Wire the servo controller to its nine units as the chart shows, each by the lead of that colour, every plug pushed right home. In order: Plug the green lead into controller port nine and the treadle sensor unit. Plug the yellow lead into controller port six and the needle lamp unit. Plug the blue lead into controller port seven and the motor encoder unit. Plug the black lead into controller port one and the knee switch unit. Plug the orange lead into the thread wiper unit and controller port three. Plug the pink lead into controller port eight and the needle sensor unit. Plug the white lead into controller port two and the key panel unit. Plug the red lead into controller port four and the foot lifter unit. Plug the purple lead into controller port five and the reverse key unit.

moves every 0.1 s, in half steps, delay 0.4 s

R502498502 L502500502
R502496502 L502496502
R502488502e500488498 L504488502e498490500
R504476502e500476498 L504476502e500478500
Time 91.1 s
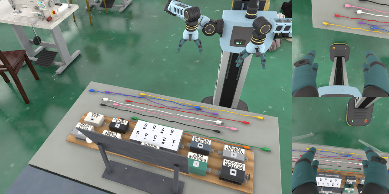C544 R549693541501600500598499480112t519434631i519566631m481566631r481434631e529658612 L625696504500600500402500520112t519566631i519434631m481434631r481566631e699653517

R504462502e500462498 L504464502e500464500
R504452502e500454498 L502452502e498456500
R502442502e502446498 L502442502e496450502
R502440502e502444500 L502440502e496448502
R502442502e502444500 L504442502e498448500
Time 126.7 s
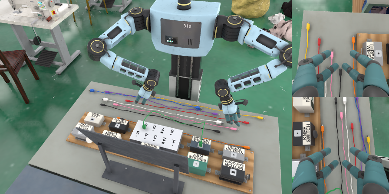C544 R476738489459588524538493592043t518471630i519530631m481512631r481487631e433655487 L600740446546587482468498405044t519530631i519470631m481488631r481512631e637651451

R523536578516502542500 L565530565488498456500
R523538578514502542500 L565532565488498456500
R523544584514500540500 L571536567488498460500
R523550586512500536500 L573542569490498466500
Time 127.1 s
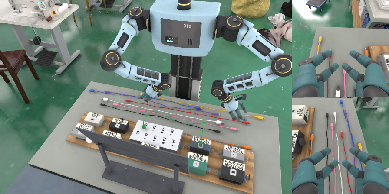C544 R480744502438572531541495591043t518471630i519530631m481512631r481487631e449668482 L612745456567571477469499405044t519530631i519470631m481488631r481512631e631661448

R517550572508500526500 L559542557494500476500
R511546552504500514500 L540540538
R504530528 L518526518
L506512508
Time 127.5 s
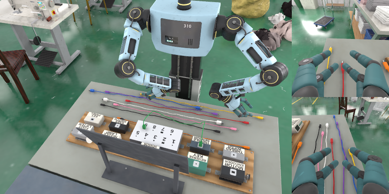C544 R483750514424553537543498590043t518471630i519530631m481512631r481487631e461679484 L623750466581552474470499405044t519530631i519470631m481488631r481512631e626670450

hold
hold
hold
R474508516498494500500 L532508492498490500500
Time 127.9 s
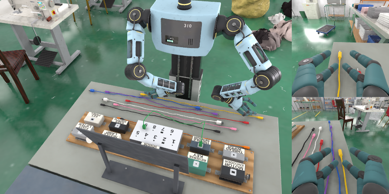C544 R486758525418542539543499590043t518471630i519530631m481512631r481487631e471689491 L632757473586542472470500405044t519530631i519470631m481488631r481512631e623678454

R450514527498488500500 L558518483498482500500
R448524529498488500500 L560526483498484500500e518482500
R464528520 L538528490
R482526510 L516526496
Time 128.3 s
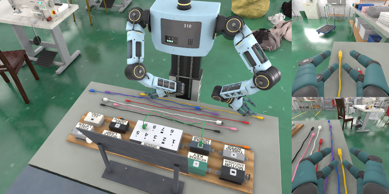C544 R485758524418542539543499590043t518471630i519530631m481512631r481487631e470689491 L632757473586543473470500405044t519530631i519470631m481488631r481512631e624677454

R492520504 L504520500
R498512502 L500510502
R500506502
hold
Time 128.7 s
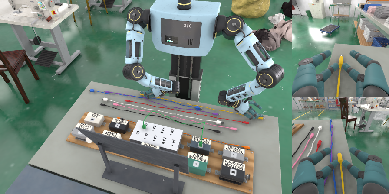C544 R478761528416542534537500593043t518471630i519530631m481512631r481487631e468689492 L641761471588542479478499403044t519530631i519470631m481488631r481512631e626676454

Lm500499501
Rr500501500
Rm500500501 Lm500498501r500499499
hold
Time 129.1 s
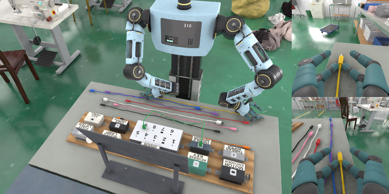C544 R477764528416542534537500593043t518471630i519530631m481512631r481487631e468690493 L642764470588542479478499403044t519530631i519470631m481488631r481513631e625677454

R500500502m500501501 Lm500497501
Rm500501501r500502499
Lm500496501r500501501
Rm500502501
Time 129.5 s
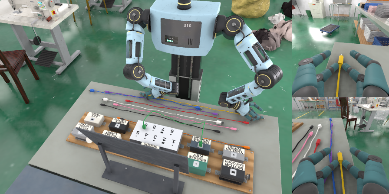C544 R477764528416542534537500593043t518471630i519530631m481512631r481487631e468690493 L642764470588542480478499403044t519530631i519470631m481488631r481512631e625677454

Lm500496501
Rm500503500r500499500 Lm500496501
Lm500507498r500492498
Lm500516493r500484493
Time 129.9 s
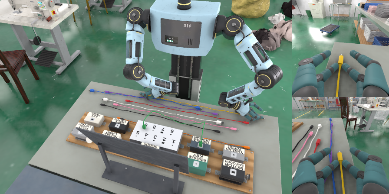C544 R477764528416543534537500593043t518471630i519530631m481512631r481489631e468690493 L642764470588542480478500403044t519530631i519470631m481488631r481512631e625677454

Rm500503500r500499501
Rm500502500 Lm500513494
Rm500501500 Lm499512494
Rm500499500 Lm499512494
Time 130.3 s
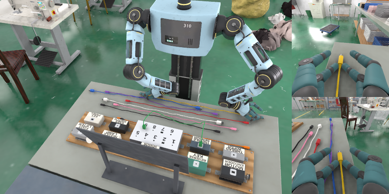C544 R477764528416543534537500593043t518471630i519530631m481513631r481488631e468690493 L642764471588542480478500403044t519530631i519470631m481490631r481509630e625677454

Rm500498500 Lm499512494
Rr500499500 Lm499512494
Lm499512494
Rr500498500 Lm499512495
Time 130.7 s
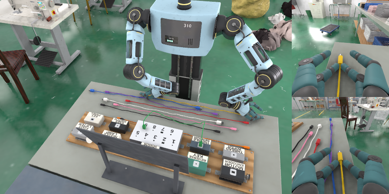C544 R477764528416543534537500593043t518471630i519530631m481515631r481488631e468690493 L642764471588542480478500403044t519530631i519470631m481490630r481508630e625677454

hold
hold
hold
Rr500500501
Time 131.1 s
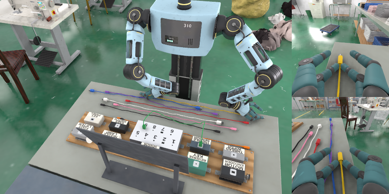C544 R477764528416543534537500593043t518471630i519530631m481513631r481488631e468690493 L642764470588542480478500403044t519530631i519470631m481490630r481508630e625677454

Rm500497500r500499501
Rm500484493r500501500
Rr500516493
Rm500487493
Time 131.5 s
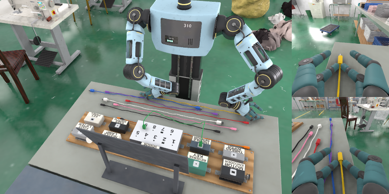C544 R477764528416543534537500593043t518471630i519530631m481513631r481487631e468690493 L642764470588542480478500403044t519530631i519470631m481490630r481508630e625677454

Rm500485491
hold
Rr500515493
hold
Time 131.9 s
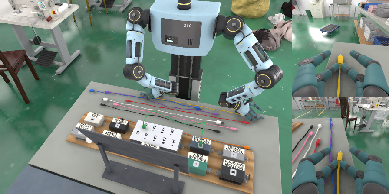C544 R477764528416543534537500593043t518471630i519530631m481506629r481488631e468690493 L642764470588542480478500403044t519530631i519470631m481490630r481508630e625677454

hold
hold
R512482496498500498500 L484482506500498502500
R524464488494504496500 L466464506500498506500
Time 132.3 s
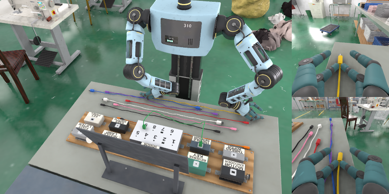C544 R477764528416543534537500593043t518471630i519530631m481505628r481488631e468690493 L642764470588542480478500403044t519530631i519470631m481490630r481508630e625677454

R524446472484508488500 L438444501502498516500
R512442456476514482500 L418436495504498524500
R489446442470516478500 L402440483506498532500
R469456434468518478500 L394448471506496536500
R455462430466518478500 L388456463506496540500
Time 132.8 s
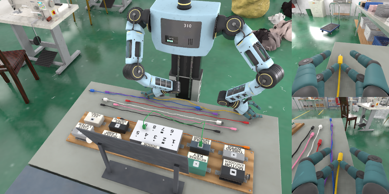C544 R481759526418546534539502592043t518471630i519530631m481505628r481488631e467687490 L637759471587546481479499402044t519530631i519470631m481490630r481508630e626674453

R451466427466518478500 L388460461506496540500
R449466425466518478500 L388462463506498542500
R449468425468518478500 L390462463506498542500
R449468427468518476500 L388462463506498542500
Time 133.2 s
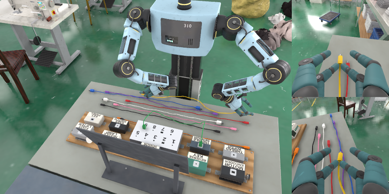C544 R477751515429563531549513586043t518471630i519530631m481505628r481488631e453675485 L619750466575564484481498402044t519530631i519470631m481490630r481508630e630665450

R451470427468516476500 L388462461506496540500e492472480
R451470427466516478500e413440561 L388462461506496542500e488472480
R451470427466516478500e417454577 L388464461508496542500
R449470427466518478500e423468591 L388464463508496542500
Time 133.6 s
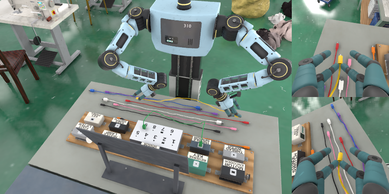C544 R468745501442578524561521577043t518471630i519530631m481505628r481488631e436661487 L599744460557581488483498401044t519530631i519470631m481490630r481508630e630660448

R449472425466518478500e435472591 L388466463506496542500
R449476425466518478500 L388466463506496542500
R451482423466516478500 L388466461506496544500
R451484423466516478500 L388466461506496544500
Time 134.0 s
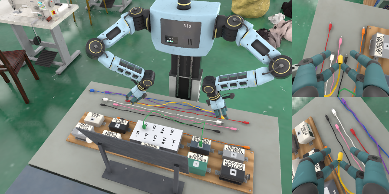C544 R460740488457589513572526565043t518471630i519530631m481505628r481488631e421651499 L579738453536593493486498401044t519530631i519470631m481490630r481508630e628656444

R451486421466516478500 L388466461506496544500
R451488421466518476500 L388468463506498542500
R451490421466518476500 L388468463508498542500
R451490421466518476500 L388468463508498542500
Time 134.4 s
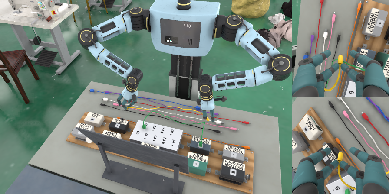C544 R451737474470595498582526551043t518471630i519530631m481505628r481488631e413647513 L559732446512599497489499401044t519530631i519470631m481490630r481508630e625654441

R451492421466516476500e494492526 L390470463506496544500e470502486
R453494420466518476500 L394482465506496544500
R453498416466516478500 L404502467506496544500
R451504411468516478500 L432546477506496536500
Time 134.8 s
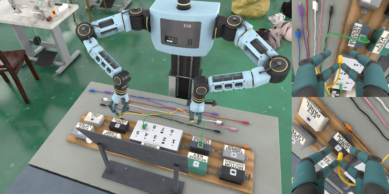C544 R444735461482597484589523539043t518471630i519530631m481505628r481488631e411645521 L541728440491600501490500401044t519530631i519470631m481490630r481508630e621654439

R449512411472514480500 L464582488504496526500
R463524432480512486500 L488588496502498516500
R478534460 L500570500
R494528484494502498500 L504540502
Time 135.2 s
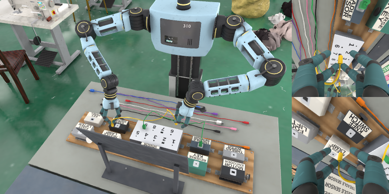C544 R434734444494593465596515524043t518471630i519530631m481505628r481488631e410645524 L521727434465593505492503400044t519530631i519470631m481490630r481508630e615658437

hold
hold
hold
R502500502 L502500502
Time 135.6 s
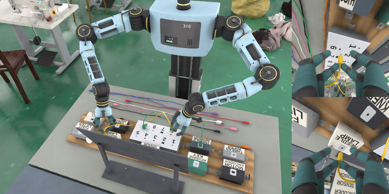C544 R429739434498590457598511518043t518471630i519530631m481505628r481488631e411648520 L519740433458591506492503400044t519530631i519470631m481490630r481508630e613664439

hold
R502500502
R504500502 L502500502
L504500502
hold
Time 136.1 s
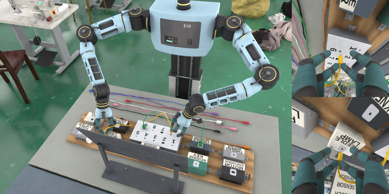C544 R429740434498590456598511519043t518471630i519530631m481505628r481488631e411648520 L519741433458591506493503400044t519530631i519470631m481490630r481508630e614664439

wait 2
R506504498502500502500 L498508502502500502500
R508510494506502504500 L496516504
R508514494 L496520504502500502500
R506516498 L500518504
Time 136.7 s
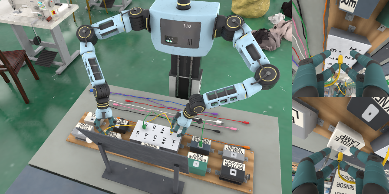C544 R429740434498590456598511518043t518471630i519530631m481505628r481488631e411648520 L519741433458591506493503400044t519530631i519470631m481490630r481508630e614664440

R504516502 L502516504
R502516504 L502514504
Re504502488 L502510502
hold
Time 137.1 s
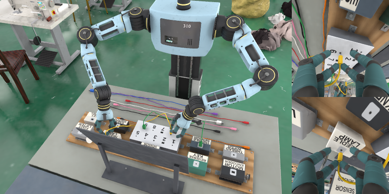C544 R430742433496591459598512518043t518471630i519530631m481505628r481488631e412649517 L518744433457590507493504400044t519530631i519470631m481490630r481508630e613666440

R500506500 L500506500
hold
hold
hold
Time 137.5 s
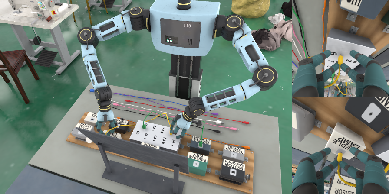C544 R430744433496591458598512518043t518471630i519530631m481504627r481488631e413650516 L519745434457590507492504400044t519530631i519470631m481490630r481508630e612667440

R502508504 L502508500
R502514504 L502514500
R500524504 L502524500
R500532502 L502532500
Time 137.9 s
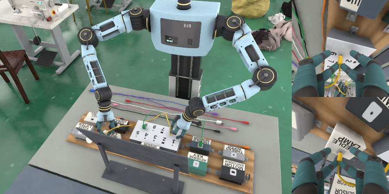C544 R430744433496591458598512518043t518471630i519530631m481504627r481488631e413650516 L518745434457590507492504400044t519530631i519470631m481490630r481508630e612667440

R500530502 L502532500
R500522500
R498522500
R498520500 L500520500
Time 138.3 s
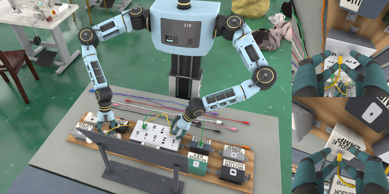C544 R430746433496590458598513518043t518471630i519530631m481504627r481487631e413651515 L519747434456590507492504400044t519530631i519470631m481490630r481508629e612668440

R498510500 L500510500
R498500500 L500500500e496492494
R498498500 L500498500
hold
hold
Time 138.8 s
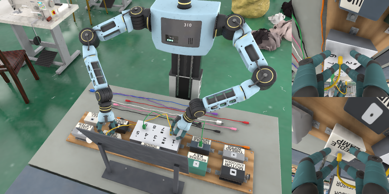C544 R431746433496590457598512518042t518471630i519529630m481503626r481486631e413651515 L518747434455589506492503400044t519530631i519470631m481490629r481508629e612668441

Lm500513495
hold
Rm500486492 Lm500495500r500505500
Lm500492499r500508499
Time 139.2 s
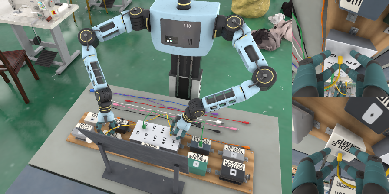C544 R430745433496591458598512518043t518471630i519530631m481504627r481487631e413651516 L518747434457590507492504400044t519530631i519470631m481490630r481508629e612667440

Lm500493498
Lm500493499r500508499
Lm500499501r500502501
Lm500502502r500499502
Lm500504502
